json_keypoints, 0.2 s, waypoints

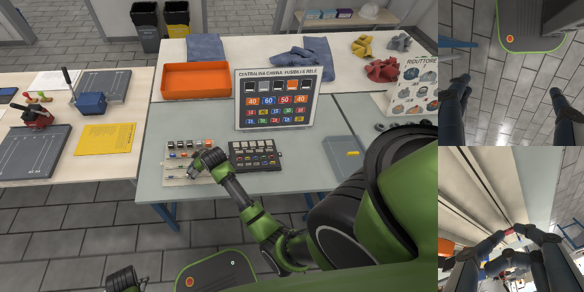R 519 -43 846, 13 56 -82, -84 50 22, 0, tips 0 -19 148, 12 12 147, -12 -21 98. L 129 254 720, 4 2 -100, -99 11 -4, 126, tips 0 75 145, 12 -74 147, -12 -74 147. Base. Head -21 56. Camera 97 -25 1655, 52 -20 -83, -35 -94 0
{"right": {"points": [503.5, -109.7, 944.5, 526.9, -47.6, 844.0, 510.2, -37.5, 848.3], "thumb": [0.0, -18.6, 147.5], "index": [11.5, 11.8, 146.7], "middle": [-11.5, -21.5, 97.6]}, "left": {"points": [124.5, 250.8, 840.0, 56.6, 261.8, 717.6, 201.6, 245.3, 722.8], "thumb": [0.0, 75.2, 145.4], "index": [11.5, -74.1, 146.5], "middle": [-11.5, -74.1, 146.5]}, "base": [0.0, 0.0, 0.000], "head": [-0.360, 0.981]}

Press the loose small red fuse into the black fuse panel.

{"right": {"points": [503.8, -109.7, 946.9, 527.1, -47.6, 846.4, 510.4, -37.5, 850.7], "thumb": [0.0, -15.7, 146.8], "index": [10.5, 6.8, 144.7], "middle": [-11.5, -21.5, 98.4]}, "left": {"points": [124.4, 250.7, 840.0, 56.5, 261.8, 717.6, 201.5, 245.2, 722.8]}, "head": [-0.362, 0.982]}
